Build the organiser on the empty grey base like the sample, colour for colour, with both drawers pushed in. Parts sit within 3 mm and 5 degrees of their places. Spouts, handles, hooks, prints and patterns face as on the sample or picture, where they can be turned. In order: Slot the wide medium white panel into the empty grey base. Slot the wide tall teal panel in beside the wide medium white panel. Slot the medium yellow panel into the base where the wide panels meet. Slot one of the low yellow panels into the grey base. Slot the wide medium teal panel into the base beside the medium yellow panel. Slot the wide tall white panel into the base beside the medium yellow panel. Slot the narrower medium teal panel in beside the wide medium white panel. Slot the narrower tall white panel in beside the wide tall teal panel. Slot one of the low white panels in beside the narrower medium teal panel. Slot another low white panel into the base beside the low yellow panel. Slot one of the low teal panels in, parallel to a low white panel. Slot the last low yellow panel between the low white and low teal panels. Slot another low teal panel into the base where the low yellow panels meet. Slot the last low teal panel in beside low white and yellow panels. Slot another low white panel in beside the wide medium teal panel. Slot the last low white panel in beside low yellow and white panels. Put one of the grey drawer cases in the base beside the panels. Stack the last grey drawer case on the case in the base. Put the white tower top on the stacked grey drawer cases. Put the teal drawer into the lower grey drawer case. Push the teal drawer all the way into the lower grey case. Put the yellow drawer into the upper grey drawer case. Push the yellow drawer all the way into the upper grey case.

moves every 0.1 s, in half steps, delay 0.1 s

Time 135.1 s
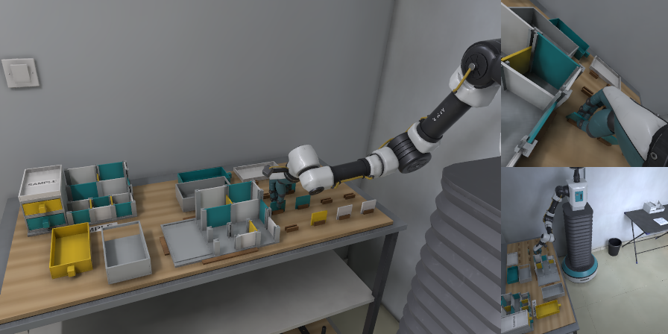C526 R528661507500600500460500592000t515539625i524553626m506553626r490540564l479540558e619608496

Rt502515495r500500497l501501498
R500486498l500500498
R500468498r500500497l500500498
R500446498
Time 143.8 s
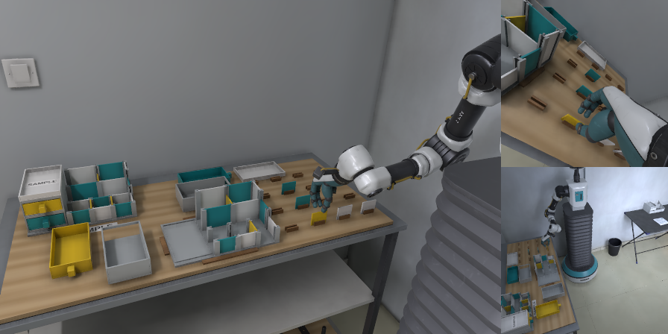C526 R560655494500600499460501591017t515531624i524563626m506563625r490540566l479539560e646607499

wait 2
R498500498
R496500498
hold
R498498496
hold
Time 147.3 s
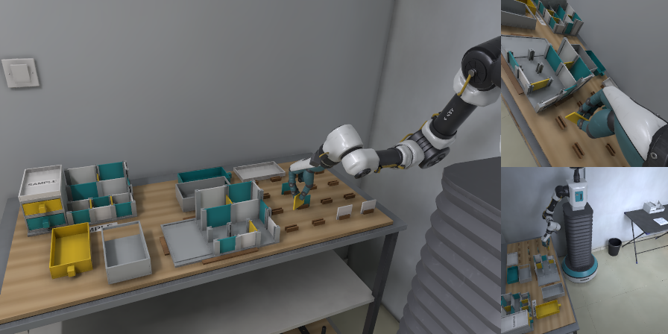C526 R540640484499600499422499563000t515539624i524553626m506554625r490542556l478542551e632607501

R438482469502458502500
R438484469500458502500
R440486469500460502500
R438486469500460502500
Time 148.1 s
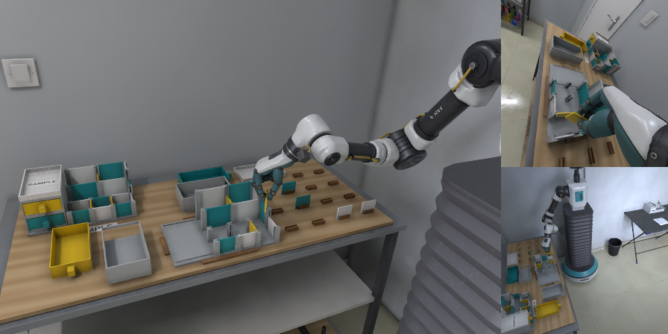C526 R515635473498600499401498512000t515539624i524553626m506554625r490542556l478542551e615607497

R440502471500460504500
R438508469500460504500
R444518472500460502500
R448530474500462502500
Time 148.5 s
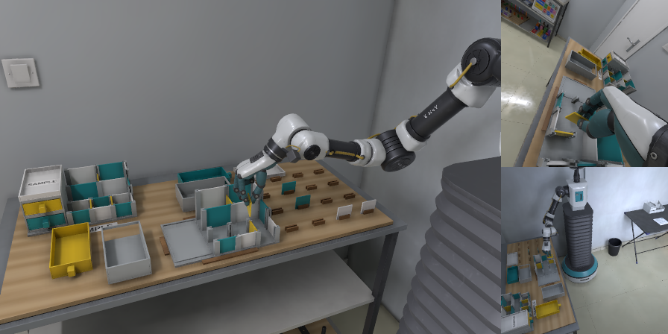C526 R503636467497600498401496485000t515539624i524553626m506554625r490542556l478542551e605606492

R461538481502468502500
R477538488500476502500
R492528495500486502500
R500512498500494502500
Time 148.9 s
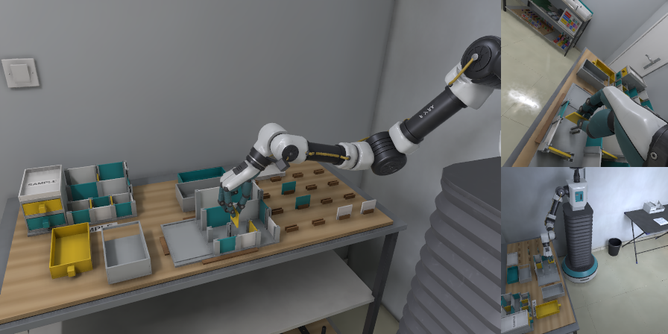C526 R495643464497600498407496463000t515539624i524553626m506554625r490542556l478542551e597605485

hold
hold
hold
hold
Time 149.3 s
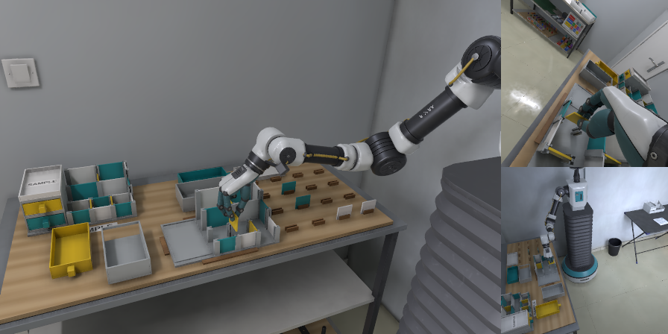C526 R495645463496600498408495461000t515539624i524553626m506554625r490542556l478542551e597605485

hold
R504496500
hold
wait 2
R502500498502504498500
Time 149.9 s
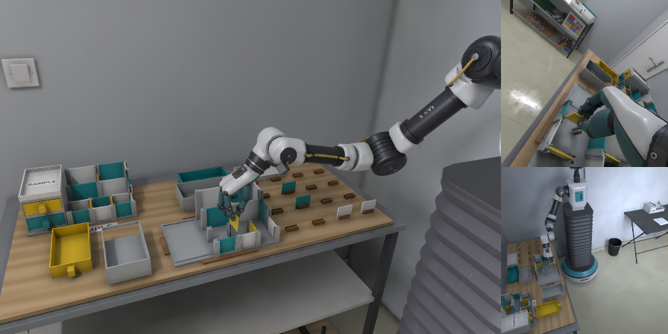C526 R495645464496600498408495461000t515539624i524553626m506554625r490542556l478542551e598605485

R502504498506506496500
R500510496506506494500
R500512496504504496500
R502512498
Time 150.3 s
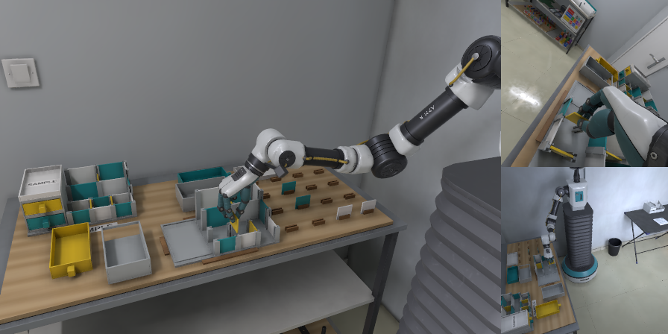C526 R495647464499600501407499464000t515539624i524553626m506554625r490542556l478542551e597606483

R502510500
hold
hold
R502496498
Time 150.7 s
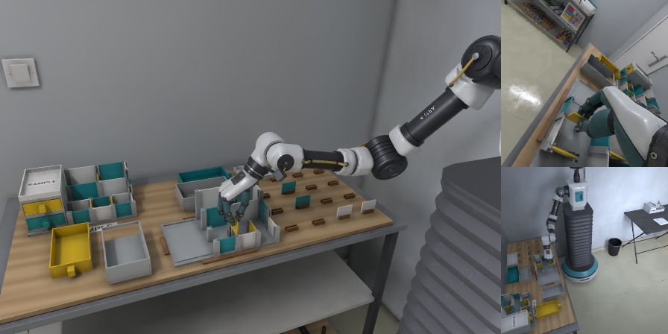C526 R495649464499600501407499464000t515539624i524553626m506554625r490542556l478542551e597606481

hold
hold
R502512498
R502528498
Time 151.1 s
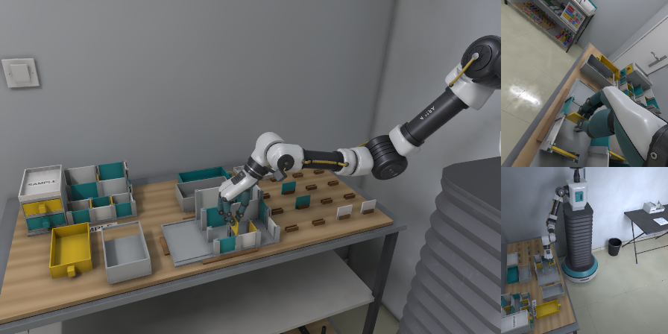C526 R495649464499600501407499464000t515539624i524553626m506554625r490542556l478542551e597607481

R502540498
R502538498
R502532498
R502522498
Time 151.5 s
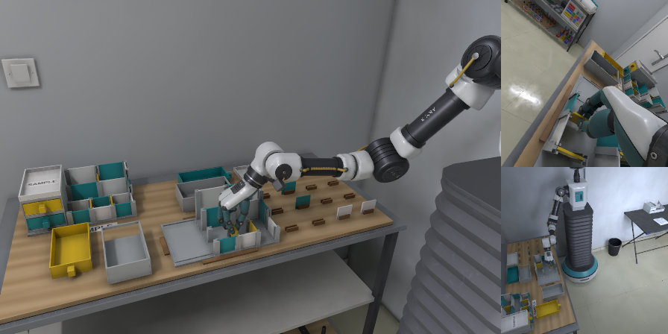C526 R495657463499600501407499464000t515539624i524553626m506554625r490542556l478542551e597607479

hold
hold
R502496500
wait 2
Rt501507498i499496499m500497499
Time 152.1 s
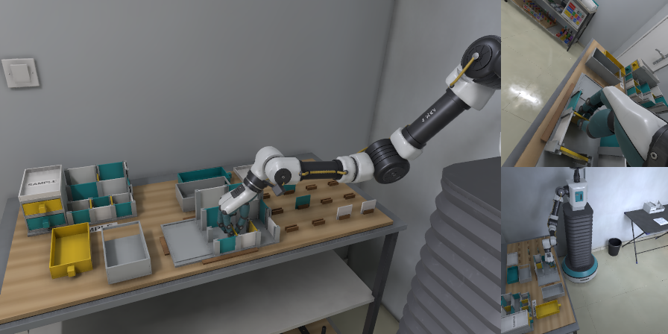C526 R495659464499600501407499464000t515539624i524553626m506554625r490542556l478542551e597608478

Rt500499500i500499500m500499500
Rt500498500i500502500m500502500
Rt500496500i500506500m500504500
Rt500493500i500510500m500508499r500499502l500499501
Ri500508499m500507500r501497503l501498505
Rt501497500m500504500r500498506l500499503
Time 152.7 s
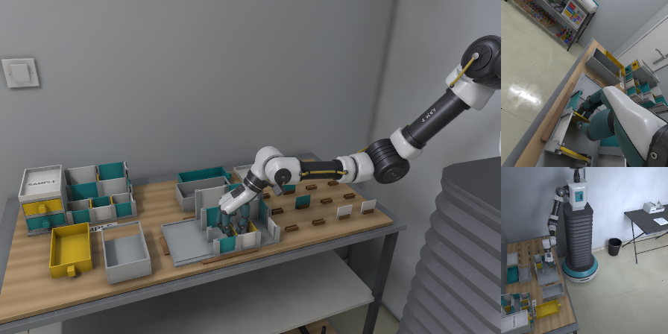C526 R495659464499600501407499464012t514533624i524561626m506560625r490542557l478541552e597608478

Ri499501499r500499504l501498505
R502482498r500500503l501499504
R502460498i500499500r500500502
R506436500500508500500r500500502
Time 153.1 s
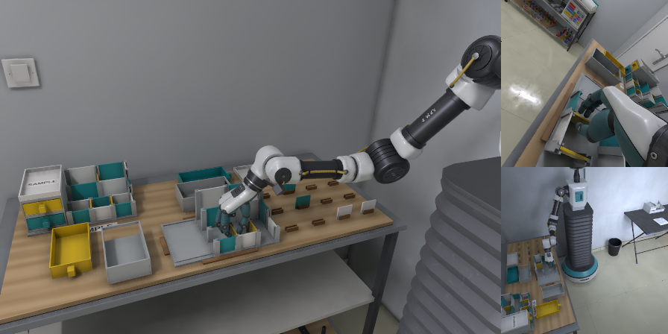C526 R495658464499600501407499464016t515532624i523563625m506562625r490540562l479539557e597608478

R514420503498518500500r500500502l500500502
R527420508498528502500r500500502
R541434515496534502500r500500502
R555452522496540502500
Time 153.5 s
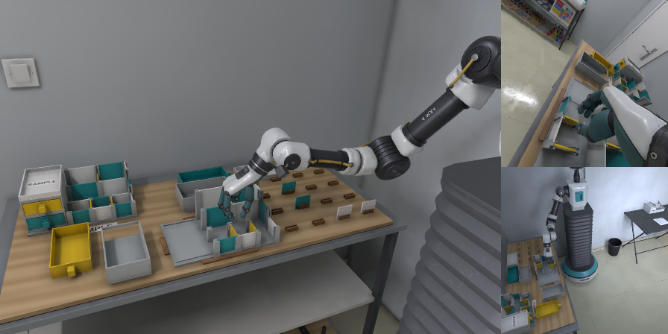C526 R498644465498600500403498477016t515532624i524562625m506562625r490540565l478539560e600607483

R560468529496540502500
R564480531496542502500
R564490535496542500500
R563498537496542500500
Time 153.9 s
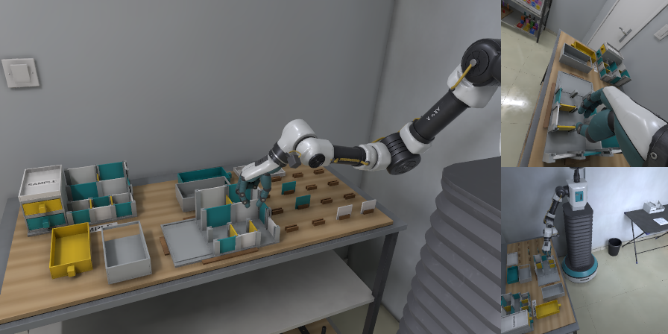C526 R509638470496600498400496504016t515532624i524562625m506562625r490540566l478539560e610608492

R561504539496540502500
R561508541496542502500
R559510542496542502500
R559512546496542500500
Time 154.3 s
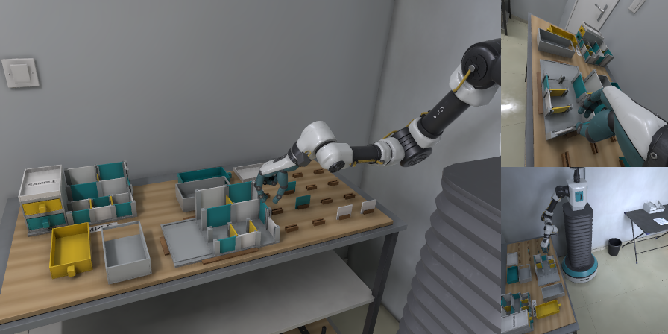C526 R521639479494600496405496531016t515532624i524562625m506562625r490540566l478539560e621606501

R558514550496542500500
R556516552496540500500
R556516554496540502500
R554518558496542502500
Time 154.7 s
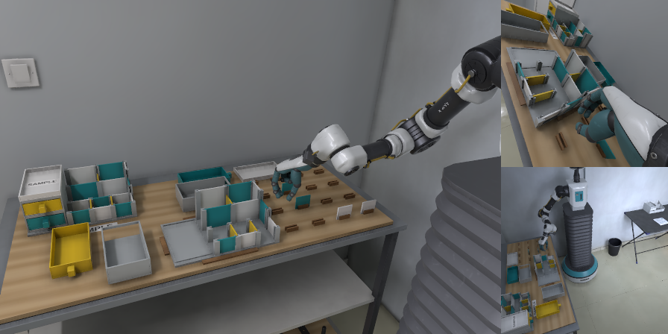C526 R532643489493600495417497556016t515532624i524562625m506562625r490540566l478539560e629600510

R552518562496542502500
R549522566496542500500
R549524568496542500500
R545526568496540502500
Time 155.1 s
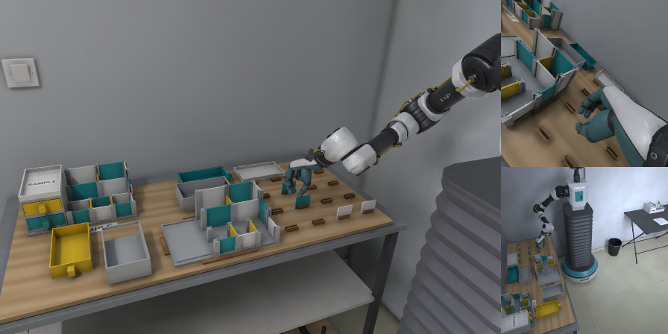C526 R542647501490599494436498577016t515532624i524562625m506562625r490540566l478539560e634588522

R541526567498540502500
R534526559498534502500
R525526542498526500500
R514520523498514500500
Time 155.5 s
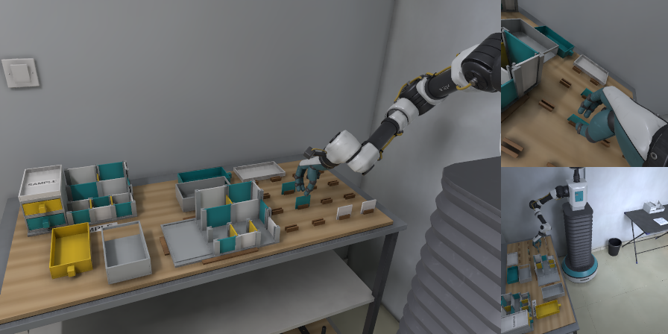C526 R550653514487599495457499590016t515532624i524562625m506562625r490540566l478539560e633575530

hold
R500500500
hold
hold
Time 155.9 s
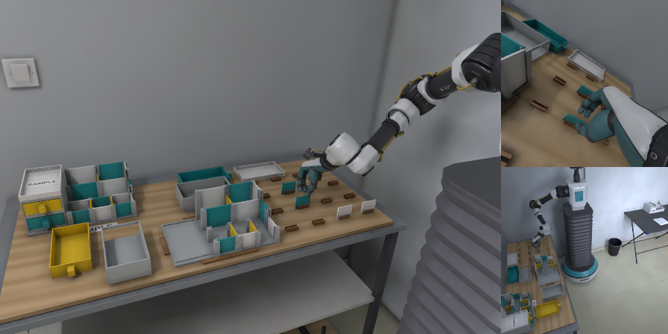C526 R551655516487599494460500592016t515532624i524562625m506562625r490540566l478539560e634575530

hold
hold
R496498496
hold
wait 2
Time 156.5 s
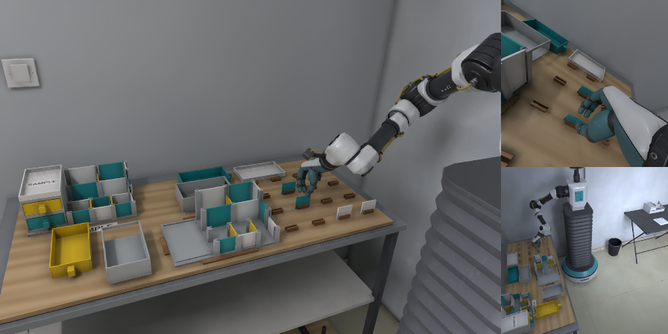C526 R551655516487599494460500592016t515532624i524562625m506562625r490540566l478539560e634576529

R494512498
R492524497500502500500t500504500i500496500m500495500
R494532498
R496526498t500504500i500496500m500495500
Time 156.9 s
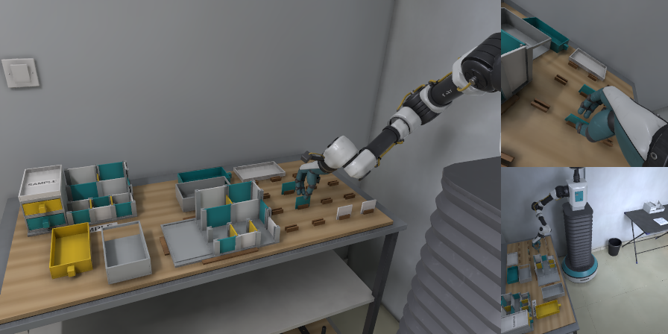C526 R550658516487599494461500592012t515533624i524560625m506560625r490540566l478539560e636582526

R498516498t500504500i500496500m500495500
Rt500504500i500496500m500495500
Rt500504500i500496500m500495500
R500498498t500501500i500496500m500499500
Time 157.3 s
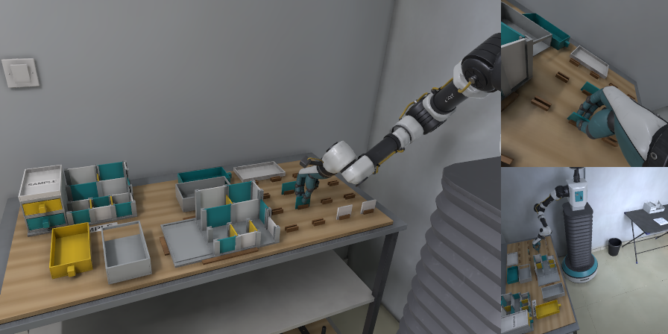C526 R550661516487599494461500592002t515537624i524555625m506555626r490540566l478539560e638588522

Rt500499499i500496500
Rt500505498i499499499m500497498
Rt500511497i498498499m500494498r500501498l501500498
Rt501517495i498496498m499493497r500500497
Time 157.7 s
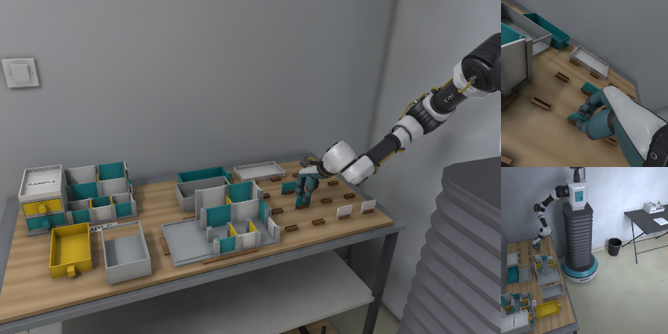C526 R550661516487599494461500592001t515537624i524553625m506554625r490540566l478539560e638588522

Ri499494498m499493497r500500497l501500497
R498486498t501514495m499492496r500500497
R498466498r500500497l501500497
R496448496r500500497
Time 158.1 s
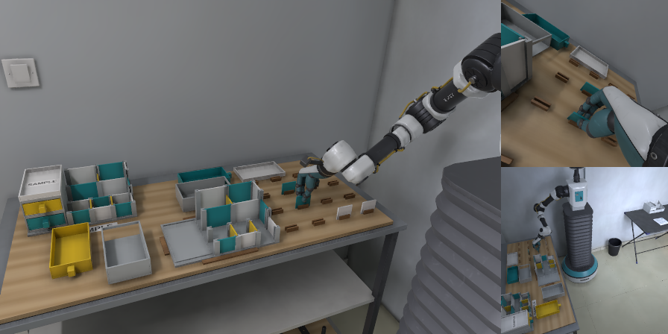C526 R550660516487599494461500592000t515540624i524554625m506554626r490540562l479539557e638587522

R495442492
R486444475r500501497l500500498
R473446452
R459448433502500500500
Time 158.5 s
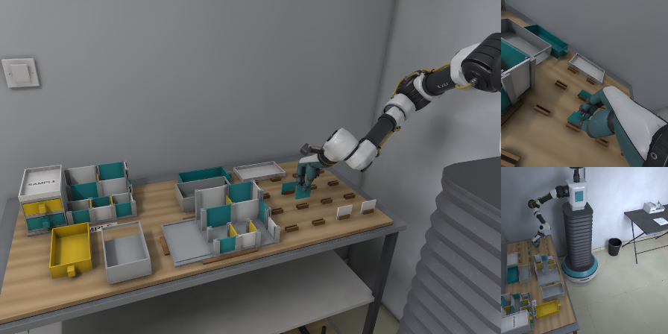C526 R548650514487599495461500592000t515540624i524554625m506554626r490540559l479539554e630572531

R446450422t501513495i498493497r499501498l500501498
R436454415
R426456414502500500500
R418458416r500502499l500501499
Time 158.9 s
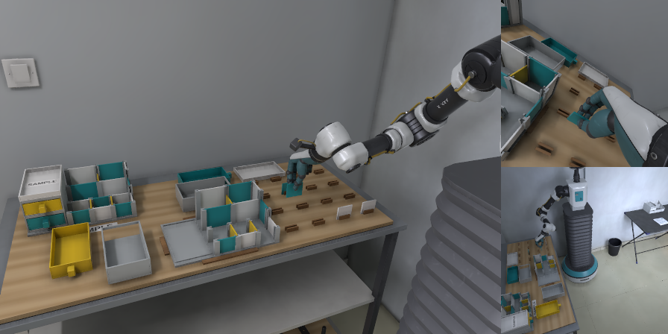C526 R538641499487599495461499592000t515539624i524554625m506553626r490541556l478540552e629596515

R410460419
R405464423504498502500
R401472428
R402484437
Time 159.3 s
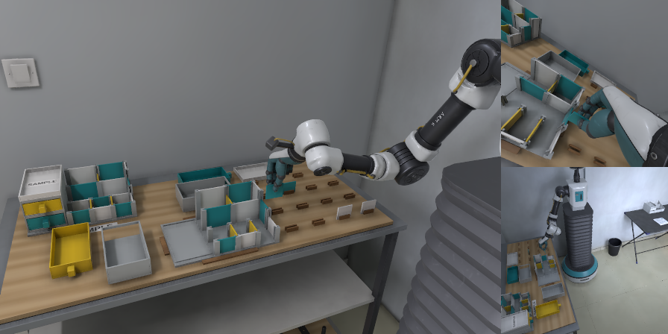C526 R521634484487599497461498592000t515539624i524554625m506553626r490543556l478541551e613612485

R406500447
R419520460502500502500
R438542471
R459552481502500502500
